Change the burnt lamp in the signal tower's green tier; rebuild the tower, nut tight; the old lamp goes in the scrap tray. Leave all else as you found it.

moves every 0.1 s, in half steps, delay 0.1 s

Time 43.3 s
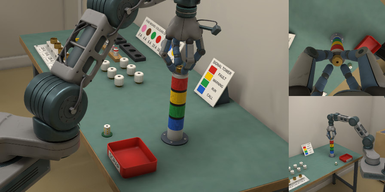C528 R535648581500600500400500492037t500472657i528500657m500528657r472500657e485587528

R500500500500614500500
R500500500500614500500
R500500500500612500500
R500500500500612500500e499500502
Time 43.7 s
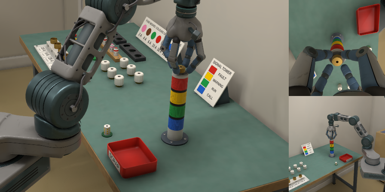C528 R535648581500600500421500561037t500472657i528500657m500528657r472500657e484585529

R500498500500614500500
R500498500500614500500
R500500500500612500500
R498502501500612500500
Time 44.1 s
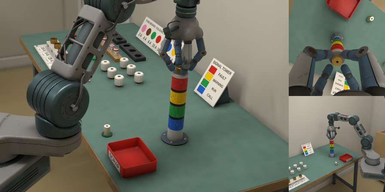C528 R535648580500600500492500600037t500472657i528500657m500528657r472500657e483584529

R500500500500614500500
R500498500500614500500
R500500500501612502500
R500500500501612502500e502500499
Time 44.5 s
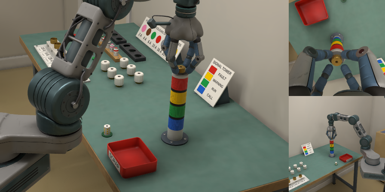C528 R535648581501600500569500573037t500472657i528500657m500528657r472500657e482583531

R500500500500612500500
R500500500500614500500
R500500500500614500500
R500500500500612500500e498498501
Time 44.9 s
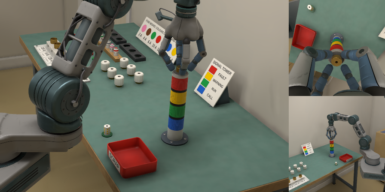C528 R535648581500600500600500498037t500472657i528500657m500528657r472500657e482582532

R500500500500612500500
R500498500500614500500
R500500500500614500500
R500500500500612500500
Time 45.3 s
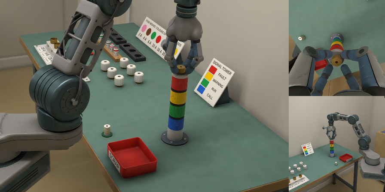C528 R535648580500600500565500424037t500472657i528500657m500528657r472500657e481581533

R500500500500612500500e495496504
R500500500500606500500
R498500501500568500500
hold
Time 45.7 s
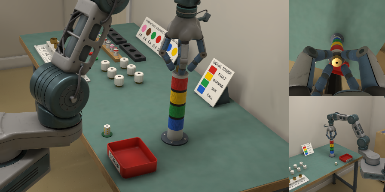C528 R535648581499600500490500401037t500472657i528500657m500528657r472500657e480580534

hold
hold
R502500499t500505500i496500500m500496500r505500500
hold
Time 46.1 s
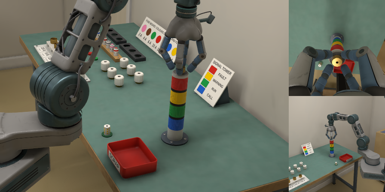C528 R535648581500600500479500402037t500472657i528500657m500528657r472500657e480580534

R501500498t500505500m500496500
Rt500505500i496500500m500496500r505500500
Rt500505500i496500500m500496500r502500500
R500500500500492500500t500501500i496500500m500496500r499500500
